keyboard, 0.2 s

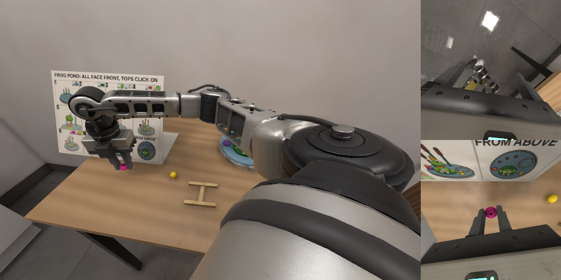R -271 357 311, -1 100 0, 100 1 8, 26. L -458 277 -129, 0 100 0, -13 0 99, 110. Base. Head -53 39. Camera 410, 0 63 77, 100 0 0

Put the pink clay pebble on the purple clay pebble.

R> d38 r18 w14 q3 x11
